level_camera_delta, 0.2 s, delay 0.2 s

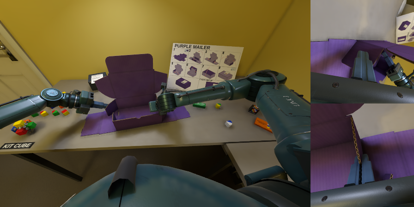R 16 411 405, -13 76 63, 98 -1 21, 2. L -259 387 388, 75 57 34, 57 -81 12, 0. Base. Head -13 43. Camera 444, 0 69 73, 100 0 0

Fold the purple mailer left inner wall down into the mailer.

R501512501502501499498 L544502483518473504500 B500500500
